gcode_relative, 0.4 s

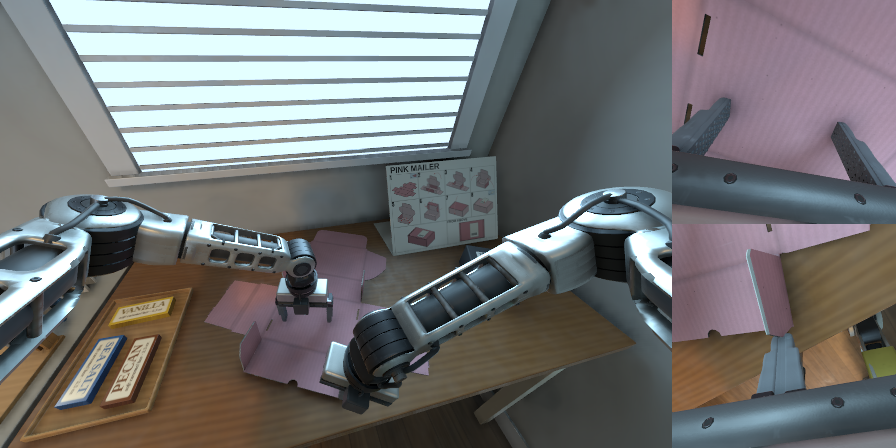R 272 -3 57, 3 20 -98, -16 -97 -20, 0. L 441 99 15, 0 0 -100, 4 -100 0, 103. Base. Camera 124 5 545, 80 5 -59, 6 -100 0

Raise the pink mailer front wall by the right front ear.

T1 G91 G1 X36.6 Y-5.7 Z29.2
T2 G91 G1 X-0.3 Y0.2 Z0.0 A0.0 B0.0 C0.0 S103.8
